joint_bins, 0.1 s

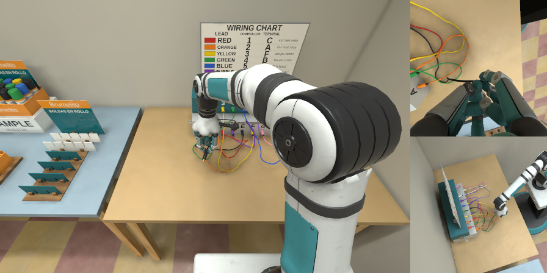R joints -20 15 101 3 70 -89, 509 181 1012, -12 0 -99, -31 95 4, 16, tips 0 25 105, 15 -4 148, 4 11 148, 4 -11 124, 23 9 79. Torso joints 608. Base. Head 0 45. Camera 23 188 1557, 71 0 -71, 0 -100 0

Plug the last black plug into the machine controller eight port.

128 127 128 130 128 144 33 128 128 128 128 128 128 128 128 128 128 128 128 128 128 128 128 128 128 128 128 128
